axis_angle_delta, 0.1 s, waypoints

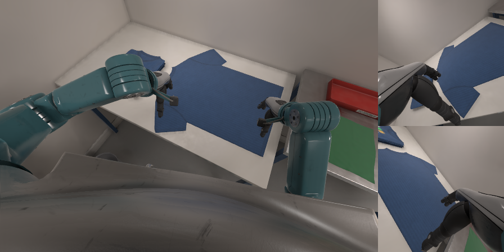R 405 -205 235, 0 0 -100, 100 0 0, 96, tips 15 -12 123, 21 106 124, 4 106 125. L 383 146 303, 0 0 -100, -100 0 0, 96, tips 15 12 123, 21 -106 124, 4 -106 125. Base. Camera 92 11 706, 45 8 -89, 18 -98 0

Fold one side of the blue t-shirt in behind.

stay
